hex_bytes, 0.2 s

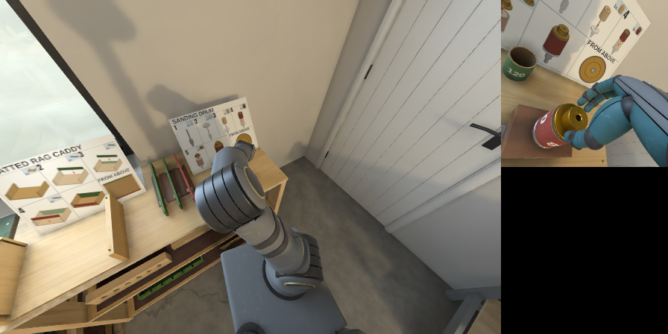R -37 582 503, 0 100 0, -3 0 100, 40, tips 12 13 104, 20 65 105, 5 65 105. Base. Camera 726, 0 77 64, 100 0 0

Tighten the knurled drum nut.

7FB7FA80E8198006757FE800800800800800800800800800800800800
